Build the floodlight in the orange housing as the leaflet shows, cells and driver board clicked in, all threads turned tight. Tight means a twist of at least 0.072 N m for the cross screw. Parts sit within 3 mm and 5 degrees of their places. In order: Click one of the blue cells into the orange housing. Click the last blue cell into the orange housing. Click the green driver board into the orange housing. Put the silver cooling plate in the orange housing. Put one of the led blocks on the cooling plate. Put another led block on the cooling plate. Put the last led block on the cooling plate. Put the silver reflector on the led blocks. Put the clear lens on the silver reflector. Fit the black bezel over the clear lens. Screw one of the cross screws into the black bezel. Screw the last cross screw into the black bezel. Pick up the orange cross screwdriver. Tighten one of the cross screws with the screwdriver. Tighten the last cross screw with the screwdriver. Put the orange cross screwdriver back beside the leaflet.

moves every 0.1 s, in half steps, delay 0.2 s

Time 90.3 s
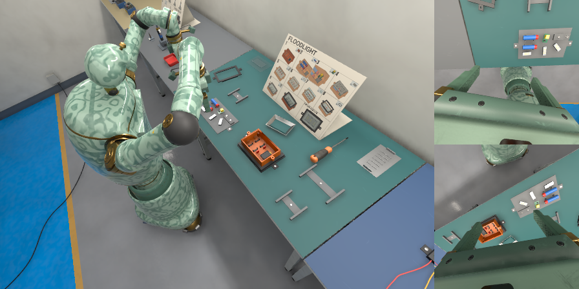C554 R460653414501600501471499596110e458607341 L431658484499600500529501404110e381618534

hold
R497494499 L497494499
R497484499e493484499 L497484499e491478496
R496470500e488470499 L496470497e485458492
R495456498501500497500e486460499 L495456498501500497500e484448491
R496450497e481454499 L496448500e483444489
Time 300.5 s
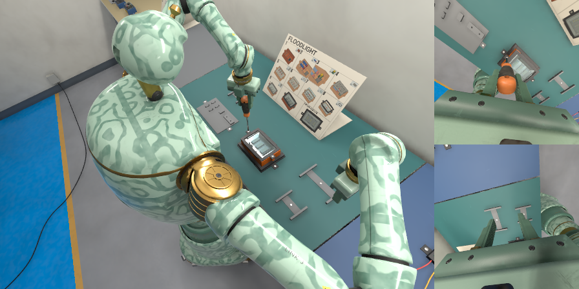C554 R562661311500600500415500448048e536614243 L499662407500600500587500451033e457576458

L500498500
hold
hold
hold
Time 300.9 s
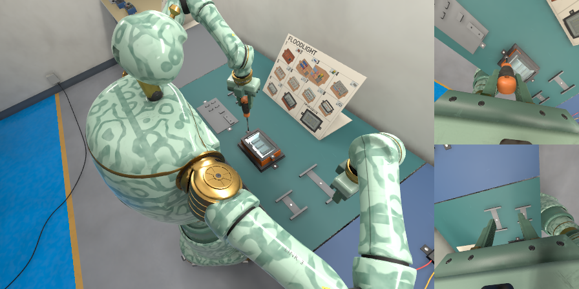C554 R562661311500600500415500448048e536614243 L499662407500600500587500451033e457577458

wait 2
L497502499
L497504499500504500500
L500504500500532500500
L502504499500562500500
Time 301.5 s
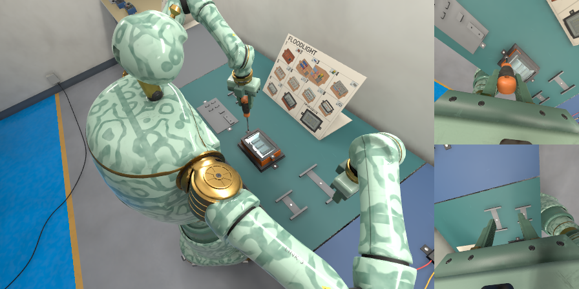C554 R562661311500600500415500448048e536614243 L499662407500600500587500451033e457577458

L502502499500576500500
L502502499500580500500
L501502497500580500500
L499502498500578500500
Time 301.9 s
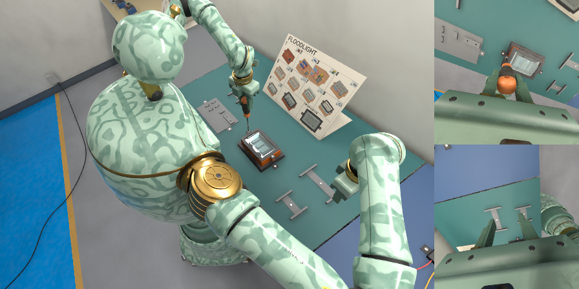C554 R562661311500600500415500448048e536614243 L499662407500600500562500421033e458580460

L499502498500578500500
L499502498501580502500
L499502498501580502500
L498502496501578502500
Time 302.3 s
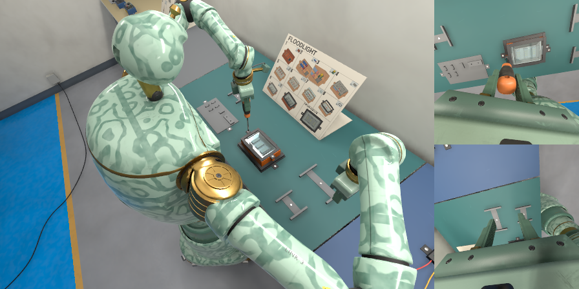C554 R562661311500600500415500448048e536614243 L500662407501600500514500401033e458586462

L496502497501578502500
L496502497500578500500
L496502497500578500500
L496502497501580502500
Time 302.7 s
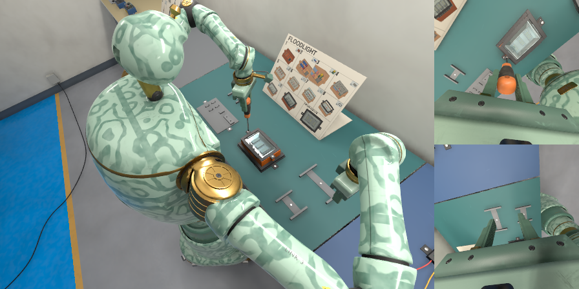C554 R562661311500600500415500448048e536614243 L500662406500600500449500414033e459592464

L496502497501580502500e503536505
L496502497501578502500
L496502500500578500500
L496504500500578500500
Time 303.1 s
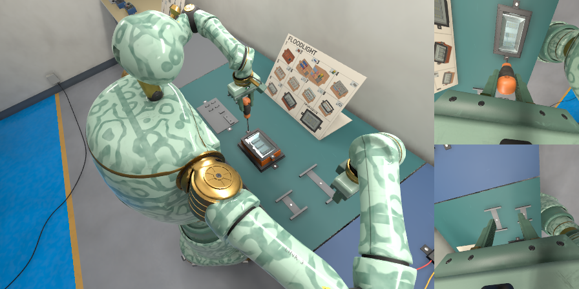C554 R562661311500600500415500448048e536614243 L500662406500600500409500458033e459598465

L496504500500578500500
L496504500501580502500
L496504500501578502500
L496504500501578502500
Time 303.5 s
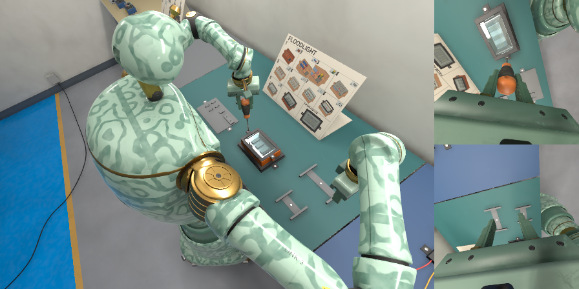C554 R562661311500600500415500448048e536614243 L499662405501600500401501516033e459604465

L494504501501580502500
L494504501501576502500
L500498500500490500500
hold
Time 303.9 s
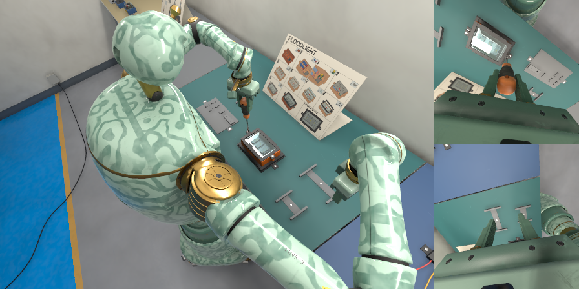C554 R562661311500600500415500448048e536614243 L499662405501600500428500569033e459609466

hold
hold
hold
L501476497500490500500
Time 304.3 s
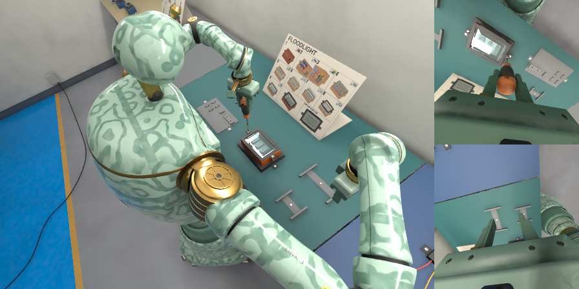C554 R562661311500600500415500448048e536614243 L499662405500600500425500566033e459608466

L504458491500476500500
L510466481500452500500
L517488473500426500500
L522498470500416500500e531468472
